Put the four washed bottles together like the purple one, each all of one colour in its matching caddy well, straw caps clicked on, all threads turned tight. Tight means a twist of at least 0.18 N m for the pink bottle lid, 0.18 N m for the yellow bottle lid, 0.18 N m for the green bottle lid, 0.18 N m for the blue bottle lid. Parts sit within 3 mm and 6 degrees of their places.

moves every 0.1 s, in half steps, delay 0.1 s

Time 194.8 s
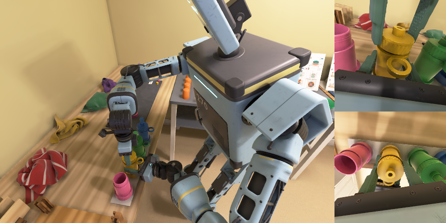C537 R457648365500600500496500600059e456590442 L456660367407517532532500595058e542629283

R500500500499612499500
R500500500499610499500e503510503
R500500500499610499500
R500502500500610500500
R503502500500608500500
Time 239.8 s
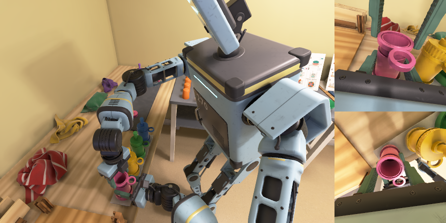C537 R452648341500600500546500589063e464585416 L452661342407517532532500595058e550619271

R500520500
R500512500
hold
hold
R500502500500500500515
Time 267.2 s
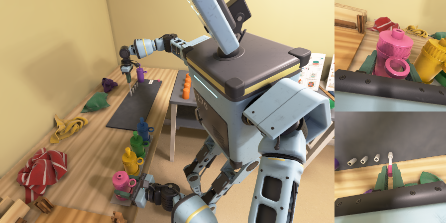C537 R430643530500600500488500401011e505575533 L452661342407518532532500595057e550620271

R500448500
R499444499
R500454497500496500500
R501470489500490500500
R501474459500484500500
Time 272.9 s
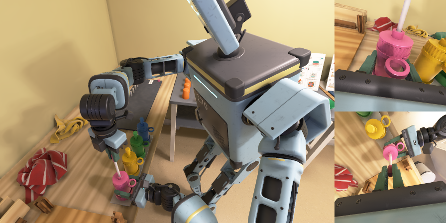C537 R453619341500600500586500449011e462574417 L452661342407518532532500595057e550620271

R500568500e498530504
R501566499e500532503
R500560500e501532501
R500548500e503526503
R501534501
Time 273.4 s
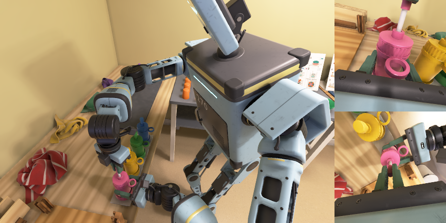C537 R453636341500600501586500449011e463582417 L452661342407517532532500595057e550620271

R500522500
R500510500
hold
hold
R500500500500500500517
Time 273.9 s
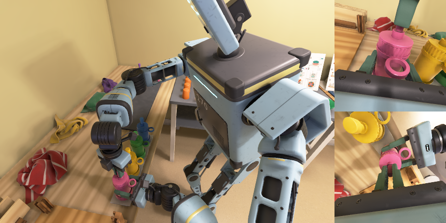C537 R453640341500600500586500449011e463584417 L452661342407518532532500595057e550620271

hold
hold
hold
R500498500
R500482500
R500466503
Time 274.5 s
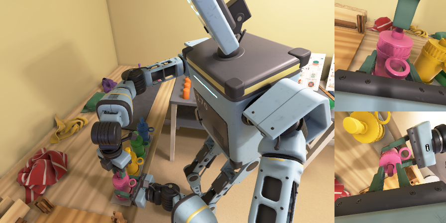C537 R453640341500600500586500449028e463584417 L452661342407518532532500595057e550620271

R497452511
R493446525
R488456559500502500500
R481472592500504500500e465486593
R474490612e467494610
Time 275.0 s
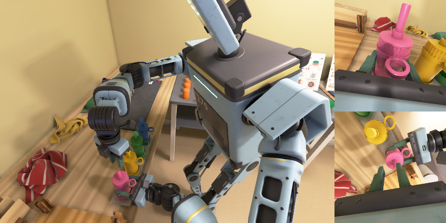C537 R452628348500600500586500449028e459579424 L452661342407517532532500595057e550620271

R475502616e477502615
R475510619500502497500e484508617
R475514619e494508616
R480518618501502499500
R479516621
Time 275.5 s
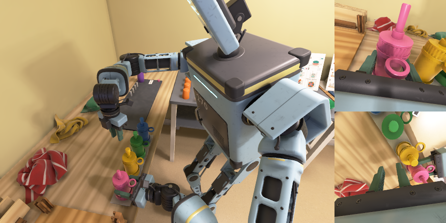C537 R444629383500600499585500447028e454579462 L452661342407518532532500595057e550619271

R485518618501502499500
R491516618501504499508
R495516620e537498610
R498518620500502500500
R503516621500502500500
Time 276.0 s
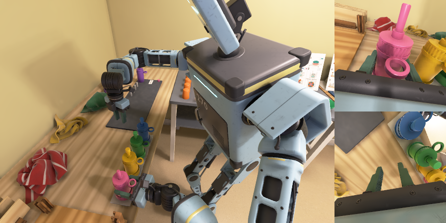C537 R441634416500600500584500445036e463581493 L452661342407518532532500595057e550620271

R508516619
R512516615501502499500
R518516616501504499500
R522516617
R526516616500502500500
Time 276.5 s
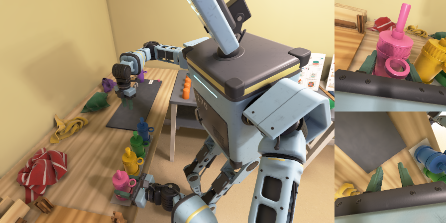C537 R444638446500600500582500443036e478580514 L452661342407518532532500595057e550620271

R529516613
R529516613501502499500
R529518616501504499500
R529516616
R531516615501502501500e596478532
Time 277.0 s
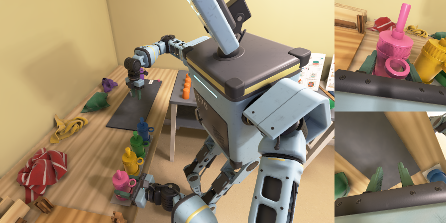C537 R452642478500600500581500442036e504575532 L452661342407518532532500595057e550620271

R529516613e587482522
R528516615500502500500e577482514
R529516616e570482509
R531518615500502500500e561486505
R529516616500504500500e556488503
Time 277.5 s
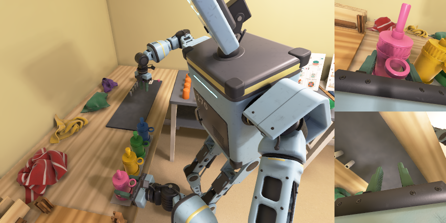C537 R461647513500600500580500440036e531568538 L452660342407517532532500595057e550619271

R529516616
R528516615503502500500
R529516613501502499500
R528516615500502500500e518506500
R529516616501502501500e511512501
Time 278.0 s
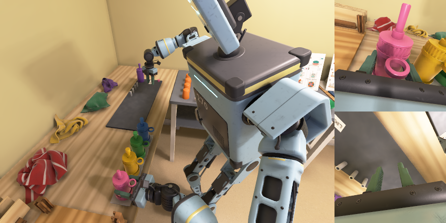C537 R469652546500600499579499438036e540567538 L452661342407518532532500595057e550619271

R529516616503502500500e499514501
R529516616501502499500
R528516615500502500500
R527516608
R523514595503502500500
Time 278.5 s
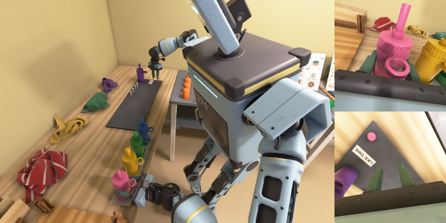C537 R477656574500600499577499437036e537571539 L452661342407518532532500595057e550619271

R515508567
R509504540
R503502519
R500502506
hold
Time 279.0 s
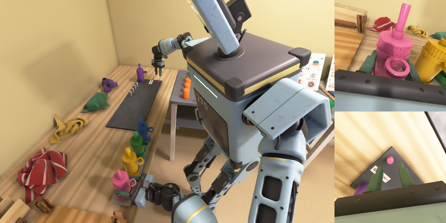C537 R481658591500600500577500436036e530575538 L452661342407518532532500595057e550619271

hold
hold
hold
R500516500
R499536499
R499550499
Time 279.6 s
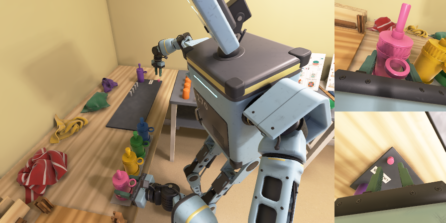C537 R481661591500600500577500436036e528576538 L452661342407517532532500595057e550620271

R500554500500502500500
R500544500
R500532500
R500516500
R500504500
